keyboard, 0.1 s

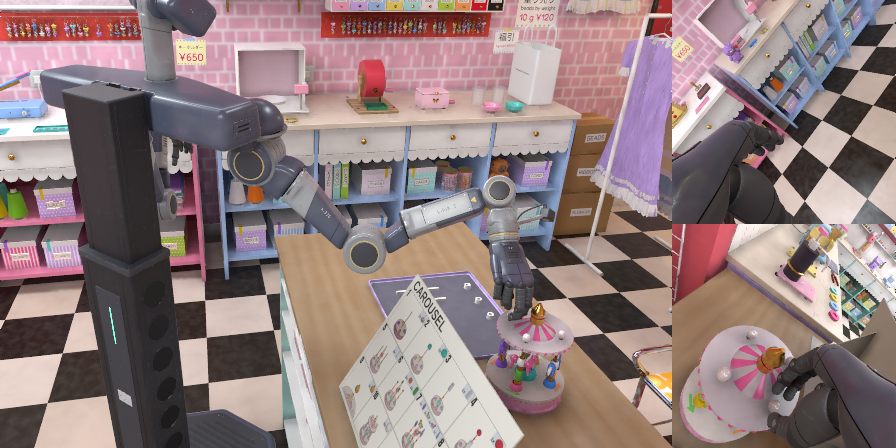R 379 678 999, 0 100 0, 14 0 -99, 19, tips 15 30 124, 24 63 126, 6 65 125, -10 40 65, -22 39 57. L -466 640 1750, 0 100 -1, -16 -1 -99, 96, tips 15 12 123, 21 -106 124, 4 -106 125, -13 -107 122, -28 -104 102. Base. Camera 858, 1 44 90, 100 -3 0

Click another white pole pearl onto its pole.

R> f1 z2 little 0 0 1
